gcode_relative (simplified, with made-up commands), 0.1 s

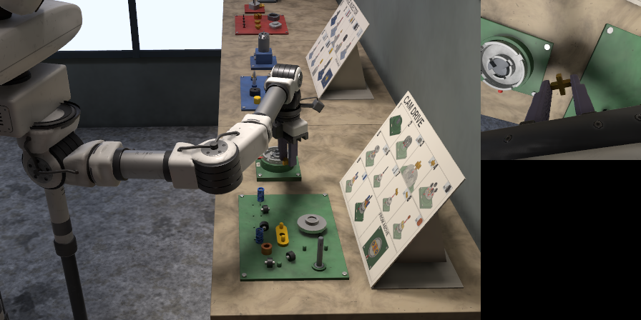R 673 366 968, 4 5 -100, 74 -67 -1, 28. Base. Camera 924 -1001 1734, -23 84 -49, 97 26 -1

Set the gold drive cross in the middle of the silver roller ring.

G91 G1 X-9.2 Y19.4 Z-0.1 A-0.1 B-0.5 C2.9 S20.3
